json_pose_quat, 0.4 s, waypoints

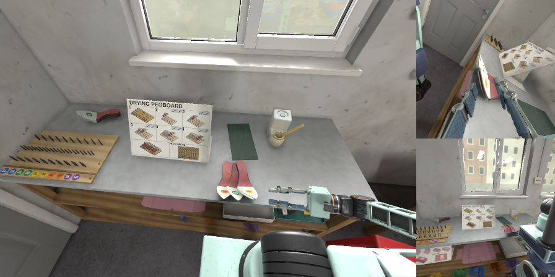R 300 -95 91, 16 95 -28, 64 12 76, 40. Base. Head 6 49. Camera -2 143 761, 66 7 -75, 10 -99 0
{"arm": {"position": [0.300, -0.095, 0.091], "rotation": [0.145, -0.319, -0.734, -0.582], "gripper": 0.040}, "base": [0.000, 0.000, 0.000], "head": [0.101, 0.852]}

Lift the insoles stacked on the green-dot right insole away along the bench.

{"arm": {"position": [0.319, -0.020, 0.041], "rotation": [0.105, -0.368, -0.711, -0.590], "gripper": 0.031}, "head": [0.098, 0.850]}
